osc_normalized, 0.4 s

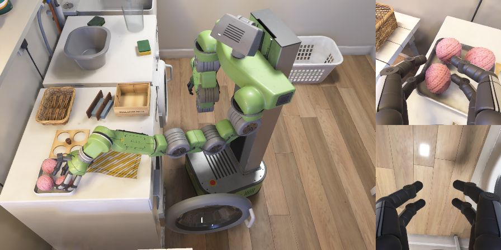R 9 -481 421, -1 -3 -100, 99 -17 0, 50, tips 18 -33 146, 18 33 147, -18 33 147, -18 -33 146. L 841 197 910, 77 1 -64, 2 -100 0, 40, tips 18 28 146, 18 -28 147, -18 -31 147, -18 31 147. Base. Camera 585 845 1914, -22 -57 -79, -93 36 0

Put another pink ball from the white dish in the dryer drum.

[0.000, 0.000, 0.000, 0.000, 0.000, 0.000, 0.20, 0.000, 0.000, 0.000, 0.000, 0.000, 0.000, 0.000, 0.000, 0.000, 0.000, 0.000, 0.000, -0.313, 0.013, 0.239, 0.007, -0.041, 0.054, 0.36, 0.000, 0.000, 0.000, 0.000, 0.000, 0.000, 0.000, 0.016, -0.005, 0.000, -0.017, -0.004, 0.000, 0.000, 0.000]
